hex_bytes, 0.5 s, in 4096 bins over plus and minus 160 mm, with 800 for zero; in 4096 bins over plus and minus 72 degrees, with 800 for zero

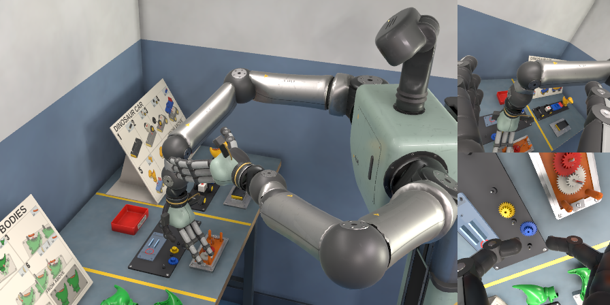R -124 1055 1285, 1 100 -1, 77 -1 -63, 26, tips 0 -23 129, 23 100 131, 0 21 130, -23 101 131. L -51 674 1166, -61 7 79, 73 -33 60, 126, tips 0 76 145, 23 -74 147, 0 -74 147, -23 -74 147. Camera 1118, 1 50 86, 100 -2 0

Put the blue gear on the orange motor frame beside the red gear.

75379698680480F8B4CA08008008008008008008008008008008008008018037FA800800800000800800800800800800800800800800800800
